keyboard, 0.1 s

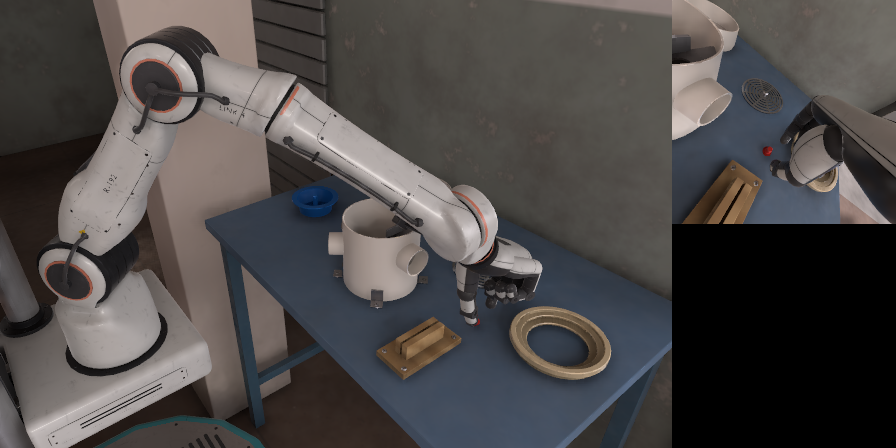R 248 611 691, 3 100 3, 74 -5 67, 20, tips 21 37 177, 21 96 178, 9 62 106, -14 57 94, -31 55 84. Base. Camera 664, -1 53 85, 100 2 0

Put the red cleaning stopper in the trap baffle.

> a3 f6 w6 x1
